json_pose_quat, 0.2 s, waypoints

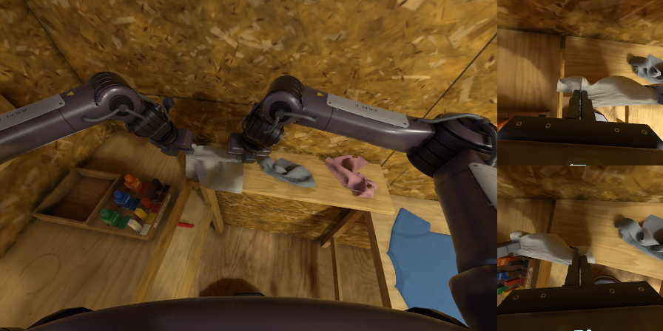R 534 27 1172, 38 29 -88, 11 -96 -26, 2. L 562 194 1165, 37 -19 -91, -22 -97 12, 2. Base. Head 0 52. Camera 133 2 1634, 62 0 -79, 0 -100 0
{"right": {"position": [0.534, 0.027, 1.172], "rotation": [0.142, -0.969, -0.030, -0.200], "gripper": 0.002}, "left": {"position": [0.562, 0.194, 1.165], "rotation": [0.079, 0.972, -0.095, 0.199], "gripper": 0.002}, "base": [0.000, 0.000, 0.000], "head": [0.000, 0.900]}

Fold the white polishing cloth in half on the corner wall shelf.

{"right": {"position": [0.560, 0.023, 1.167], "rotation": [0.128, -0.971, -0.020, -0.199], "gripper": 0.000}, "left": {"position": [0.588, 0.190, 1.160], "rotation": [0.078, 0.972, -0.095, 0.201], "gripper": 0.000}, "head": [-0.001, 0.900]}
